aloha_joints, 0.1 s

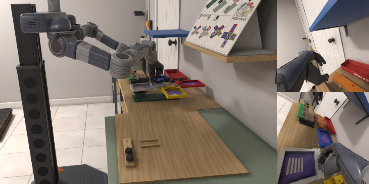R joints 29 76 -82 84 77 -60 -5, 539 -17 108, 0 -1 -100, 55 84 -1, 17, tips 14 31 124, 24 63 125, 6 63 124, -10 40 61, -21 40 55. L joints 64 90 -114 103 9 -82 137, 562 434 158, 60 28 -75, -28 -80 -53, 33, tips 15 -23 124, 24 -71 125, 7 -71 125, -10 -41 66, -21 -39 60. Torso joints 536. Base. Camera 228 -1477 517, 14 94 -31, 99 -16 -2
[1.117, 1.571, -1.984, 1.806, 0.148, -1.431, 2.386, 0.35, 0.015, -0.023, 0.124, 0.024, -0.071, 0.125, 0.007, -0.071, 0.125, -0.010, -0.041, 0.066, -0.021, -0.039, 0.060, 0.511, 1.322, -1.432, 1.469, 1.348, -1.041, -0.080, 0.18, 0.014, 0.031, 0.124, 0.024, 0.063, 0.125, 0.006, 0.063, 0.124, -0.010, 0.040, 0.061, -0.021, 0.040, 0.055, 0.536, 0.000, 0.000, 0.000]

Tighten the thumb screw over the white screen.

[1.116, 1.571, -1.985, 1.806, 0.148, -1.431, 2.386, 0.35, 0.014, -0.023, 0.124, 0.024, -0.070, 0.125, 0.007, -0.071, 0.125, -0.010, -0.041, 0.066, -0.021, -0.039, 0.060, 0.499, 1.326, -1.470, 1.586, 1.034, -1.090, 0.491, 0.02, 0.018, 0.058, 0.113, 0.021, 0.047, 0.119, 0.006, 0.051, 0.119, -0.010, 0.041, 0.058, -0.021, 0.040, 0.053, 0.536, 0.000, 0.000, 0.000]
